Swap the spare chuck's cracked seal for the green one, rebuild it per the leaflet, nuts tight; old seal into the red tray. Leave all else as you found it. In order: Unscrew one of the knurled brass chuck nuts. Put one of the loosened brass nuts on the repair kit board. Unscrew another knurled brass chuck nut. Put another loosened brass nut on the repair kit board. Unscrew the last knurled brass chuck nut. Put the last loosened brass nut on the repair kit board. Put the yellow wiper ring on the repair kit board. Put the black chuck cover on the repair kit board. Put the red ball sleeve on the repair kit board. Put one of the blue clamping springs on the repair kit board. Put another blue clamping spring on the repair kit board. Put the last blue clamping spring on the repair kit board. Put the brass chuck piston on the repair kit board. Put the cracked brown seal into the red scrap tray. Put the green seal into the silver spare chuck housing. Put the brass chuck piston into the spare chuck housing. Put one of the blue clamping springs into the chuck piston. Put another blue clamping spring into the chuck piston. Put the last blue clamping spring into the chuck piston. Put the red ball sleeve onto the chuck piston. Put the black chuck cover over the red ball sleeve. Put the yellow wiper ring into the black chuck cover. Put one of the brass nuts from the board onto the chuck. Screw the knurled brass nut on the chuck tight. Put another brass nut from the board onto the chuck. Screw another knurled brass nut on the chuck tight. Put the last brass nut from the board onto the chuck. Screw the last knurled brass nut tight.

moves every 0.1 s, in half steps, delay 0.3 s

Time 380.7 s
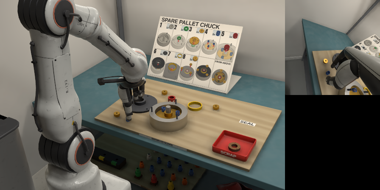C529 R476678542500600500481500598022t521536677i522596678m509562606r486557594l469555585e446549442

R501514498
R501512498
R501508498
R500504500
R498502499
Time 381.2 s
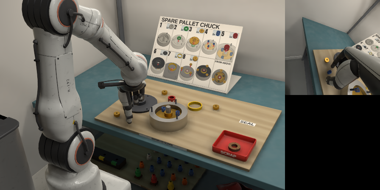C529 R476682542500600500481500598022t521536677i522596678m509562606r486557594l469555585e447549444

hold
hold
R501498498t500505500i500496500
Rt500511500i500490500
Rt500512500i501488500
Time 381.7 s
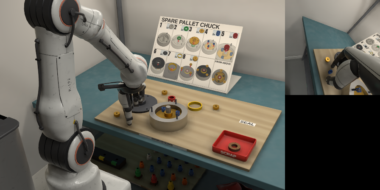C529 R476683542500600500481500598022t521536677i522596678m509562606r486557594l469555585e448549445

Rt500511500i501488500
Rt500504499i500496499m500500499r500500499l501500499
Rt501507498i501493498m500499495r500500496l501501496
hold
Rm500500495r500500496l501501496
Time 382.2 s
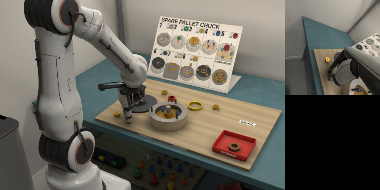C529 R476683542500600500481500598002t521549677i523584679m509562606r486557594l469555585e448549445

Rm500500495r500500496l501501496
Rr500500496
Rm500500496r500501496l500501497
Rm500500496r500501496l500501497
hold
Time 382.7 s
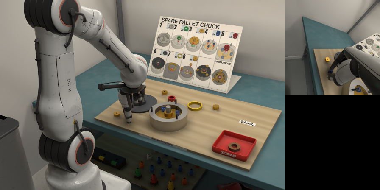C529 R476683542500600500481500598001t521549676i523582678m509561598r486557588l470557579e448549445

Rm500500496r499501497l500501497
hold
Rm500501497r499502498l500501498
hold
hold
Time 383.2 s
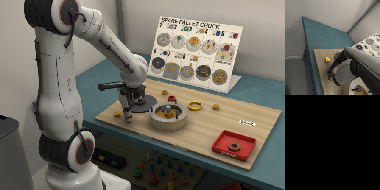C529 R476683542500600500481500598001t521549676i523582678m509562593r486558582l469558574e448549445

R501492498
R501486498
R501476498
R500470500
R500466500
R500466500499498502500
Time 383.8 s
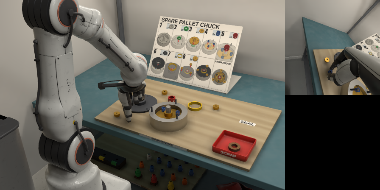C529 R476681542500600500481500598002t521549676i523582678m509563591r485560581l469559573e447549444

R504456497499496502500
R509448496499494502500
R522446494499488502500
R535450490498478504500
R546464487497470505500
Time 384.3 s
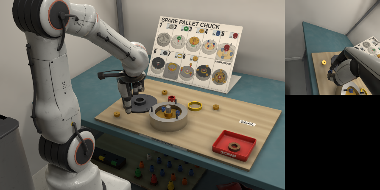C529 R476671542500600500479500598002t522549676i523582678m509563591r485560581l469559573e444549438

R552482485497466505500
R555494483497464505500
R555500483497462505500
R554502484494464506500
R554502484494464506500
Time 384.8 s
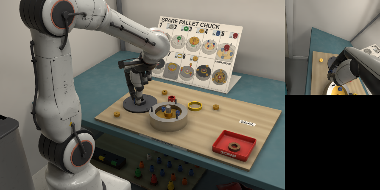C529 R487661539497600499456499590002t521549676i523582678m509563591r485560581l469559573e447549441

R546502487495468504500
R539502487496474503500
R535502490496476503500
R533502491496478503500
R531504490496478503500
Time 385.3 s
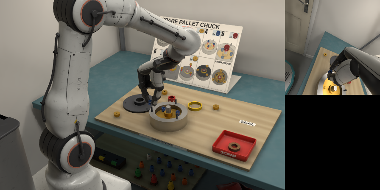C529 R500662535494600496430499572002t521549676i523582678m509563591r485560581l469559573e461552454

R531506490497478501500
R528512490497482501500
R523520492497484501500
R512530495497490501500
R504536497
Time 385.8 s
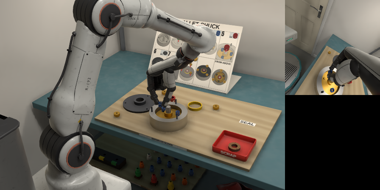C529 R509663532494600493417499556002t521549676i523582678m509563591r485560581l469559573e471557461

R499530497
R496520498
hold
R498500499
hold
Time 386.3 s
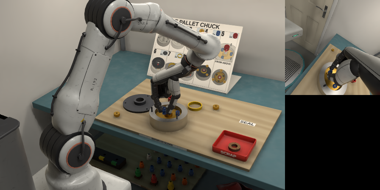C529 R512671531494599491414499551002t521549676i523582678m509563591r485560581l469559573e477560465

hold
R499500497
R497502496
R497506496
R499506497
R499508497
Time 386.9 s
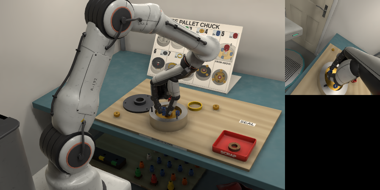C529 R511672531494599491414500551002t521549676i523582678m509563591r485560581l469559573e477561466

R499508497
R498506499
hold
hold
hold
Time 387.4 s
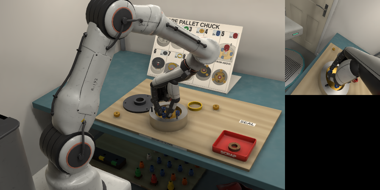C529 R511674531494599491414500551002t521549676i523582678m509563591r485560581l469559573e477561466

hold
hold
R499498497
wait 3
R496502498
R496504498
R496504498
R499504497
R499504497
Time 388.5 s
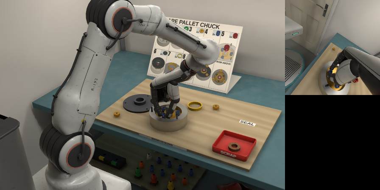C529 R511675531494599491414500551002t521549676i523582678m509563591r485560581l469559573e477561466

R499504497
R498504499
R498504499
hold
hold
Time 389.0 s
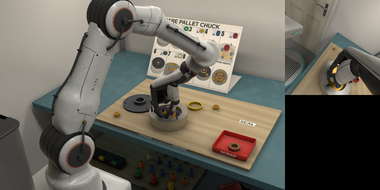C529 R511676531494599491414500551002t521549676i523582678m509563591r485560581l469559573e478561466

Rt501505499i500497499m500501500r500501499
R500498500t500502500i500499500
Rt500499500i500501500m500499500r500499500
Rt500498500i500501500m500499500r500499500
Rt500498500i500502500
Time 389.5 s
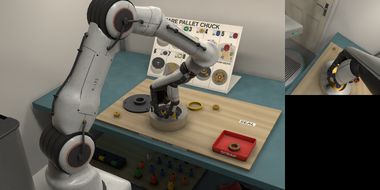C529 R511677531494599491414500551002t522550676i523583678m509563591r486560581l469559573e478561467

Rt500498500i500503500
Rt500498500
Ri499502500m500501505r500498503l501498505
R499496497i499502500m500500506r500498508l500498504
R499488497t500499500
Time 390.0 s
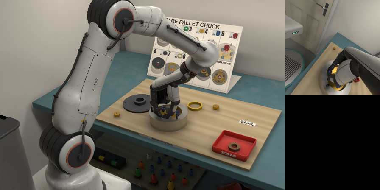C529 R511677531494599491414500551006t521547677i523585678m509562591r486559581l469559573e478562467

R498476499m500500503r500500505l500499502
R500456500m500500503r500500503l501500502
R500444500t500497500i499502500r500500503l501500502
R501446510500504500500t500491500i499508500m499500503r500500503l501500502
R506458522500508500500t500489500i499511500m499500503r500500503l500500502
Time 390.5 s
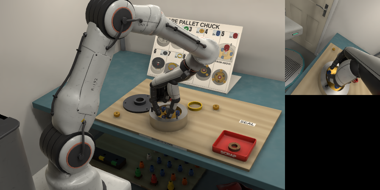C529 R511673531494599491414500551009t521545677i522588678m509562597r486557589l469557578e477561466

R510474535501512498500m500500503l500500502
R510488544504516497500m500500503l500500502
R510496549504518497500m500500503r500500501l500500502
R511498550504520497500m500500503l500500502
R515500561505524496500
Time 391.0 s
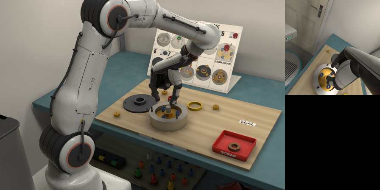C529 R512662537495600492418500557025t521534677i521599678m509562602r486557593l469557581e475559464

R517498573506526494500l501499501
R518498583507530495500l501499501
R519502586507532495500l501499501
R520516584507532492500
R516534575507528492500
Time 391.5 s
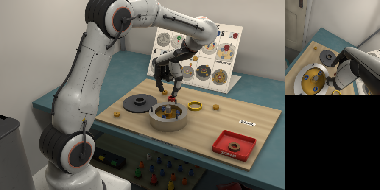C529 R516662555496600495431501573026t521533677i521600678m509562605r486557594l469556584e476562469

R511552554507520495500
R506560531507512495500
R503550511
R500532500504502497500
hold
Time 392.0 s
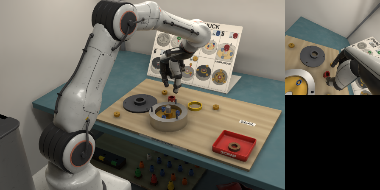C529 R521671574498600498451501587026t521533677i521600678m509562605r486557594l470555584e479567477

R499502497
hold
hold
R501506498
R503512499
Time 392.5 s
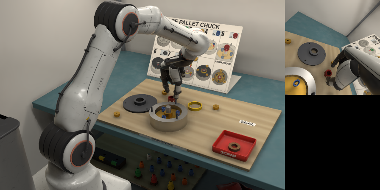C529 R521677575500600500452500588026t521533677i521600678m509562605r486557594l470555584e480568479

R503516499
R501514498
R499516497
R499516497
R499512497
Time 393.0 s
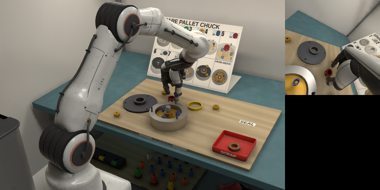C529 R521679575500600500452500588026t521533677i521600678m509562605r486557594l470555584e481569479

R498506499
hold
hold
Rt500503500i500497500
Rt500508500i500491500
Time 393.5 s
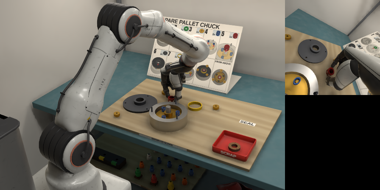C529 R521683575500600500452500588026t521533677i521600678m509562605r486557594l470555584e482570480

Rt500501500i500498500
Rt500505499i500495499m500500499r500500498l500500499
Rt500501500i500497500m499500500r500501500l500500501
Rt500503500i500495500
Rt500503500i500496500m500500501r500500501l500500501
Rt500504500i500496500
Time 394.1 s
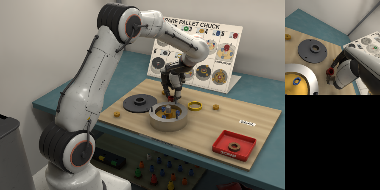C529 R521683575500600500452500588018t521539676i522594678m509562605r486557593l470555584e482570480

Rt500504500
Rt500501499i500497499r500500499l501500499
Rt501505499i501494498m500500497r500500497l501501497
Rt500509498i501490497m500499495r500500496l501501496
Rt501509498i501492498r500500496l501501496
Rt501510498i501491498m500500495r500500496l501501496
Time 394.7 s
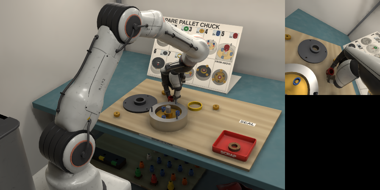C529 R521683575500600500452500588013t521541676i522590678m509562605r486557594l470555584e481570480

Rm500500495r500500496l501501497
Rr500501496l500501497
Rm500500496r500501496l500500497
Rm500500496r499501496l500500497
Rm500500496r499501496l500501497
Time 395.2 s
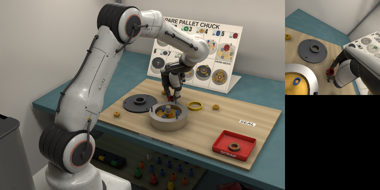C529 R521683575500600500452500588012t521542676i522589678m509562597r486557587l470557578e482570480

Rm500500496r499501497l500501497
hold
Rm500501497r500502498l500501498
hold
R499496497
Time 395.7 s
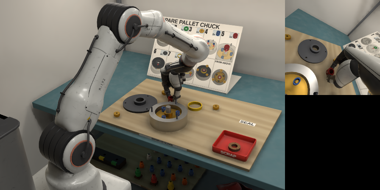C529 R521683575500600500452500588012t521542676i522589678m510562591r486558581l469558574e482570480

R499486497
R501472498
R501450498
R499432493500502500500
R496420475500510500500
R490420451500520500500
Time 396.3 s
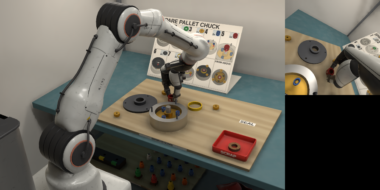C529 R521680575500600500452500588012t521542676i522589678m510563589r486560580l469559572e481569479

R487444429500528500500
R486474414500534500500
R484492413497534501500
R484496421497532501500
R488500431497528501500
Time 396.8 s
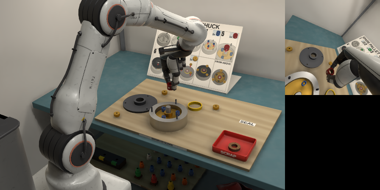C529 R520662566500600501465499594012t521542676i522589678m510563589r486560580l469559572e471559466

R489502441498524499500
R490504449498520499500
R490508451497518501500
R495512463497514501500
R497516480498508499500
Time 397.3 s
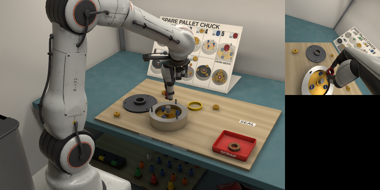C529 R517661546500600501493499600012t521542676i522589678m510563589r486560580l469559572e457551450

R498510492
R499502497
hold
hold
hold
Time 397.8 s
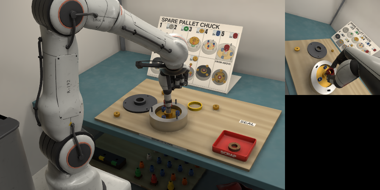C529 R516665538500600500505500600012t521542676i522589678m510563589r486560580l469559572e452550445

R501502498
R502506496
R502508496
R501508498
R499508497
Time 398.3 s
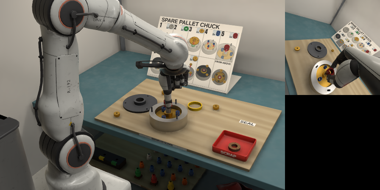C529 R516665538500600500504500600012t521542676i522589678m510563589r486560580l469559572e452550445

R499510497
R499510497
R499510497
R499510497
R499510497
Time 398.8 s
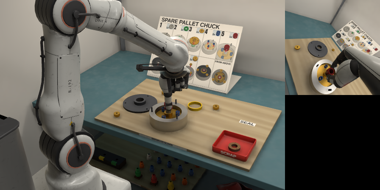C529 R516668538500600500504500600012t521543676i522589678m510563589r486560580l469559572e453550446

R499510497
R499510497
R501510498
R501494498
hold
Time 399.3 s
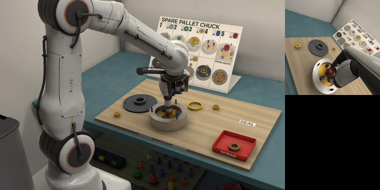C529 R516671538500600500504500600012t521543676i522589678m510563589r486560580l469559572e454550447

hold
hold
hold
hold
R499500497
R498502499
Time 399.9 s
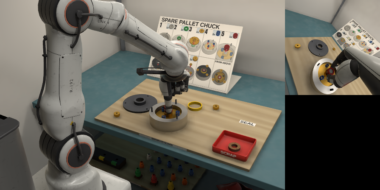C529 R516671538500600500504500600012t522543676i522589678m510563589r486560580l469559572e455550447

R498504499
R498506499
R500506500
hold
R499498497
hold
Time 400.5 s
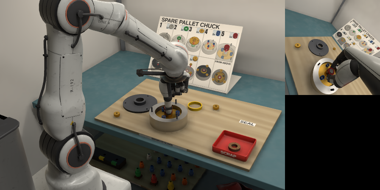C529 R516672538500600500504500600012t521543676i522589678m510563589r486560580l469559572e455550448

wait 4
Rt500505499i501494499m500501500
Rt500501500i500499500m500501500
Rt500499500i500501500m500499500
Rt500498500i500501500m500499500
Rt500498500i500502500
Rt500497500i500502500
Rt500493500i499508500m500500503r500499502l501498503
Rm499499510r500499505l500498505
Rm499500508r500499505l501497508
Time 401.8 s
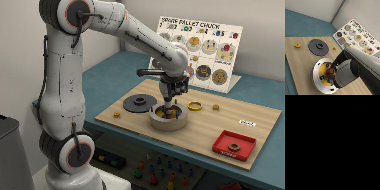C529 R516672538500600500504500600015t521541677i522591679m510563589r486560580l469559572e455550448

Rm499500506r500498509l501498507
Rm500500503l500500504
Rm500500503r500499507l500500502
Ri500499499m500500503r500500503l501500503
Rm500500503r500500502l501500502
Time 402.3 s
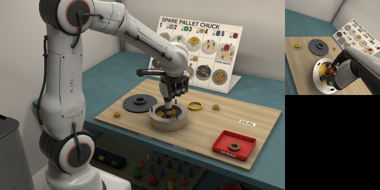C529 R516672538500600500504500600026t521534677i521600679m509562598r486558587l469556580e455550448

Rm500500503l501500502
Rm500500503
R500496500m500500503l500499501
R500486500m500501503
R497472501t500495500i500504500
R495458504t500490500i500510500
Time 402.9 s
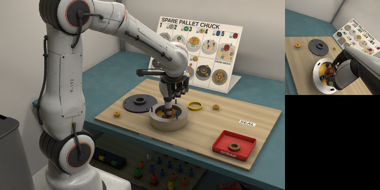C529 R516672538500600500504500600025t521534677i521600678m509561603r486557594l470556584e455550448

R489456512
R478468527
R469484540
R464494544
R463498546
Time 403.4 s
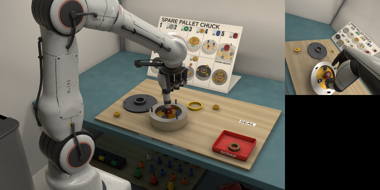C529 R514663540500600500504500600040t521525677i521609678m509562606r486557594l469555585e452550445

R460498551
R454498559
R446498569
R441506575
R441522575
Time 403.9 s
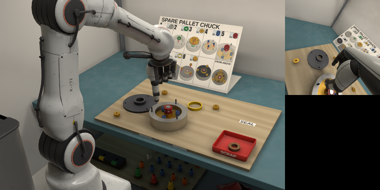C529 R504662553500600499504501600041t521524677i521610678m509562606r486557594l469555585e451550447

R447540562
R467554539
R482556520
R494542506
R499522497
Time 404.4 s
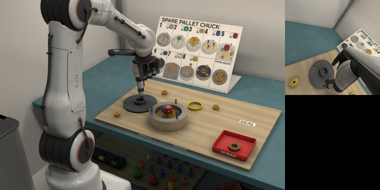C529 R489669571500600498504502600041t521524677i521610678m509562606r486557594l469555585e453552457

R500508496
hold
R501498498
hold
hold
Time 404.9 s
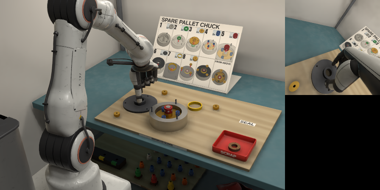C529 R487677573500600500504500600041t521524677i521610678m509562606r486557594l469555585e455554463

R499502497
R499506497
R501508498
R501508498
R501510498
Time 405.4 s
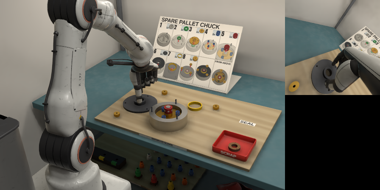C529 R487678573500600500504500600041t521524677i521610678m509562606r486557594l469555585e455554463

R499510497
R499508497
R499508497
R501506498
R501506498
